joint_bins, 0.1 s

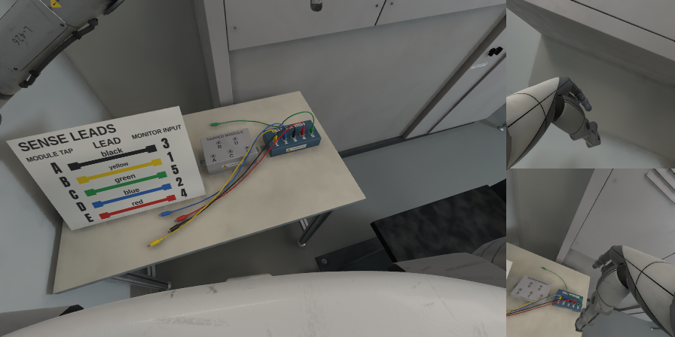R joints 93 61 -45 108 -99 102 -115, 543 -136 551, -2 4 -100, 100 -2 -2, 73, tips 9 -10 133, 17 112 134, 7 47 80, -11 43 72. L joints 65 47 -38 119 11 -103 33, 704 248 549, 51 50 -70, -85 18 -49, 13, tips 16 -30 122, 18 -71 124, 6 -47 80, -11 -44 71. Torso joints 862. Base. Head -7 58. Camera 125 -8 696, 52 -6 -85, -12 -99 0

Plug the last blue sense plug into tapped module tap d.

125 127 126 129 132 120 137 181 128 128 128 128 128 128 128 128 128 128 128 128 128 128 128 128 128 128 128 33 128 128 128 128 128 128 128 128 128 128 128 128 128 128 128 128 128 128
